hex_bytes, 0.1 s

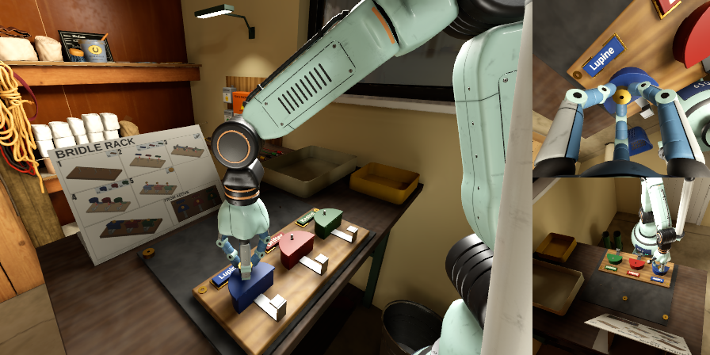R -41 353 374, 0 100 0, 92 0 -38, 22, tips 0 -17 147, 16 10 147, -18 11 147. Base. Camera 446, 0 41 91, 100 0 0

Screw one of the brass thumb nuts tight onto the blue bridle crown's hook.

8008018057FF800839F36800800800800800800800800800800800800
